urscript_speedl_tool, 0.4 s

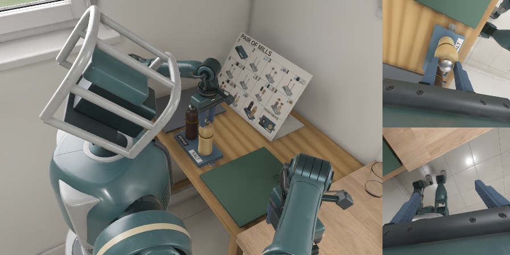R 204 653 394, 0 100 0, 32 0 -95, 110. L 66 804 957, 0 100 0, -78 0 -63, 32. Base. Camera 977, 1 66 75, 100 -2 0

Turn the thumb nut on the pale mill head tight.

speedl(in_tool([0.000, 0.000, 0.000, 0.00, 0.00, 0.00]), a=5) # right
rq_move(0) # right
speedl(in_tool([0.000, 0.000, 0.000, 0.00, -0.01, -2.18]), a=5) # left
rq_move(181) # left
set_base([0.000, 0.000, 0.000])
